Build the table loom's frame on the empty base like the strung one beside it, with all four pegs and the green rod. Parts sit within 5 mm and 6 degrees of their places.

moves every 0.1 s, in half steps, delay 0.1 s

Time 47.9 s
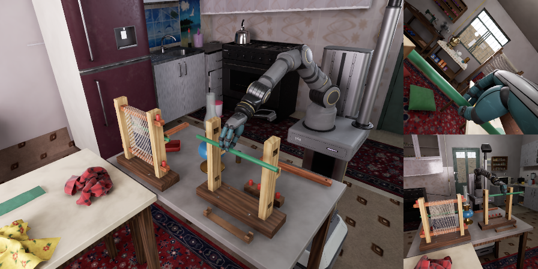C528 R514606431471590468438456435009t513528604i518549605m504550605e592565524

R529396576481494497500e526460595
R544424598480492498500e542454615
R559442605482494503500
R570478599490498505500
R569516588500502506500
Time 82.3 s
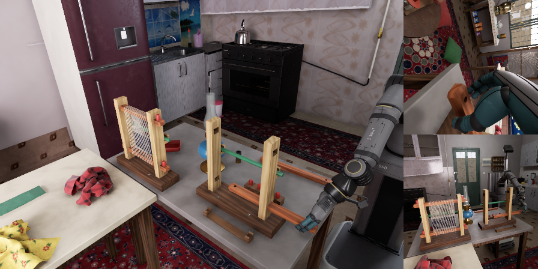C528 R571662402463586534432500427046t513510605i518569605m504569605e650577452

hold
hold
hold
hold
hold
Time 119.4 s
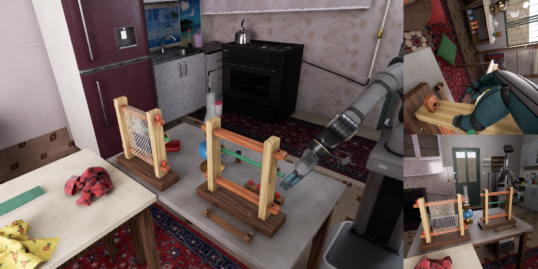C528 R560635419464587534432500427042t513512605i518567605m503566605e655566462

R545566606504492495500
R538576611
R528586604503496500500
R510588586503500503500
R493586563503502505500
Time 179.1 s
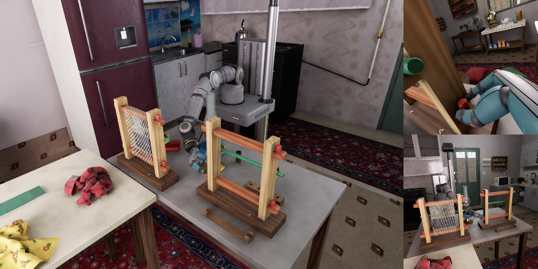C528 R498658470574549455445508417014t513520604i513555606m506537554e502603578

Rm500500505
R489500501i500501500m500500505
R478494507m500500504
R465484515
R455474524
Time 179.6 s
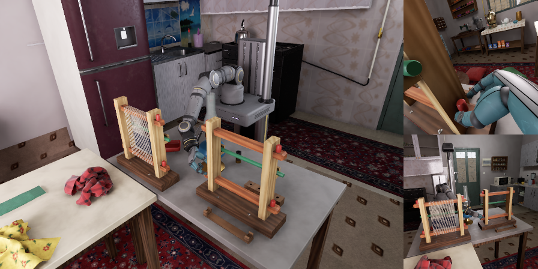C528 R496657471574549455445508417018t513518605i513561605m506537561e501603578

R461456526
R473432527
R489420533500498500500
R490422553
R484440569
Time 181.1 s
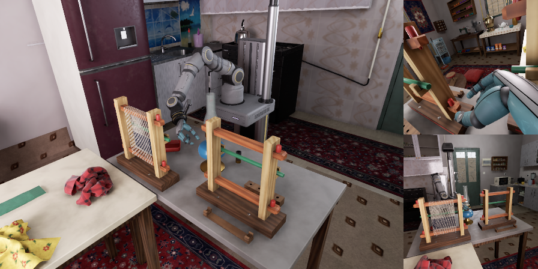C528 R484638496575549456445508417017t513518605i513561605m506537562e495577596

hold
hold
hold
hold
hold
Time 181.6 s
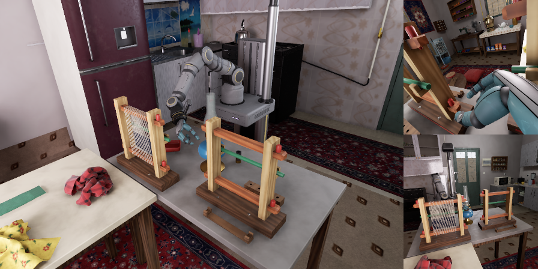C528 R484638495575549456445508417017t513518605i513561605m506537562e495577596

hold
hold
hold
hold
hold
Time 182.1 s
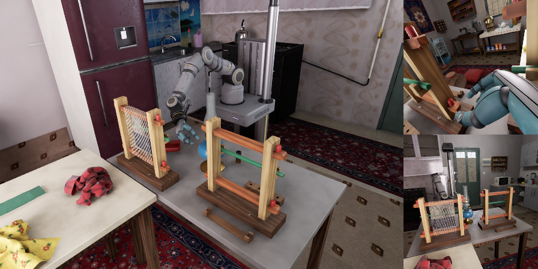C528 R484638495575549456445508417017t513518605i513561605m506537562e495577596

done
